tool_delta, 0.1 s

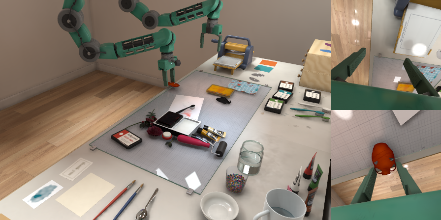R 33 605 1358, 10 99 -7, -59 0 -81, 52. L 282 491 1650, 0 100 -1, 81 -1 -59, 104. Base. Camera 624, 1 49 87, 100 -2 0

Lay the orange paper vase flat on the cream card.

R526499482500500501499 L500500500
